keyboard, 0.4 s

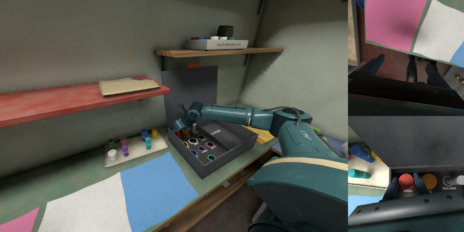R 17 420 565, -37 82 43, 75 0 66, 41. L -390 288 15, 0 100 0, 84 0 55, 110. Base. Head -33 30. Camera 497, 0 50 87, 100 0 0

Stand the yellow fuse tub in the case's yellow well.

R> d8 r23 s10 e2
